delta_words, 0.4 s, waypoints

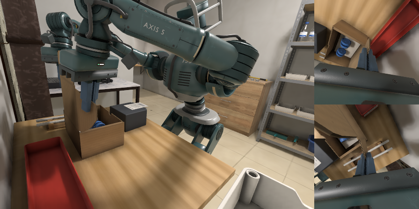R -325 125 533, 7 98 -20, -94 0 -35, 2. L -153 126 336, -18 98 10, -48 0 -88, 3. Base. Camera 296, 2 31 95, 100 -8 0

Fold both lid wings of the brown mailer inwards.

R right 13 away 3 cw 16 open 2 L right 5 up 1 away 12 ccw 16 open 2 B500500500
